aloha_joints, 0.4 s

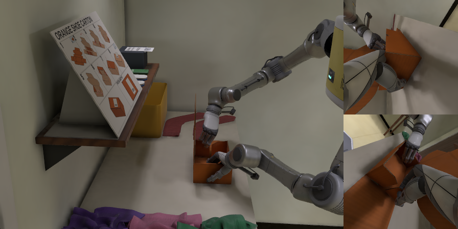R joints 17 56 -42 111 68 -43 -56, 538 -266 54, 35 -2 -94, 6 100 0, 0, tips 18 39 122, 20 53 123, 7 49 67, -11 47 60. L joints 21 23 -64 100 11 -33 -26, 532 -54 25, 62 -11 -78, 5 99 -10, 10, tips 17 -37 132, 24 -62 134, 6 -64 134, -11 -64 130. Torso joints 850. Base. Camera 673 1338 803, 0 -94 -35, -100 -1 1
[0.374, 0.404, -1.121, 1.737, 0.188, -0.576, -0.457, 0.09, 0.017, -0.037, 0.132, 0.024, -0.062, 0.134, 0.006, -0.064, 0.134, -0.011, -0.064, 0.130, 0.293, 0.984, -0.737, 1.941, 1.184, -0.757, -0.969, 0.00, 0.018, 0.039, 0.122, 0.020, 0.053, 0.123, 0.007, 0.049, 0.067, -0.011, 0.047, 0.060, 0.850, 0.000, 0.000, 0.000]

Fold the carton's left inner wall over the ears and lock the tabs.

[0.355, 0.396, -1.117, 1.705, 0.134, -0.521, -0.488, 0.11, 0.016, -0.034, 0.134, 0.025, -0.060, 0.135, 0.006, -0.061, 0.135, -0.011, -0.060, 0.131, 0.299, 0.987, -0.737, 1.945, 1.192, -0.763, -0.969, 0.00, 0.018, 0.038, 0.122, 0.020, 0.054, 0.123, 0.007, 0.048, 0.068, -0.011, 0.047, 0.060, 0.849, 0.000, 0.000, 0.000]
